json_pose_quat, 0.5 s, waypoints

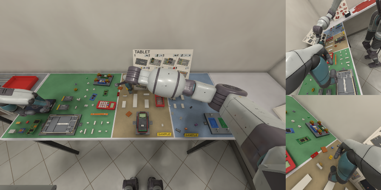R 643 103 55, -1 0 -100, 95 31 -1, 17, tips 24 32 133, 25 85 135, 9 54 93. L 357 476 225, 0 0 -100, -34 94 0, 8, tips 24 -38 133, 26 -79 135, 9 -54 93. Base. Head 0 53. Camera 122 0 666, 60 0 -80, 0 -100 0
{"right": {"position": [0.643, 0.103, 0.055], "rotation": [0.006, -0.589, -0.808, 0.003], "gripper": 0.017, "thumb": [0.024, 0.032, 0.133], "index": [0.025, 0.085, 0.135], "middle": [0.009, 0.054, 0.093]}, "left": {"position": [0.357, 0.476, 0.225], "rotation": [0.002, -0.175, 0.985, 0.001], "gripper": 0.008, "thumb": [0.024, -0.038, 0.133], "index": [0.026, -0.079, 0.135], "middle": [0.009, -0.054, 0.093]}, "base": [0.000, 0.000, 0.000], "head": [0.001, 0.921]}

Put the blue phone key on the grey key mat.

{"right": {"position": [0.754, 0.144, 0.044], "rotation": [0.001, -0.761, -0.648, -0.001], "index": [0.026, 0.085, 0.135]}, "left": {"rotation": [0.002, -0.175, 0.985, 0.000], "gripper": 0.009}}
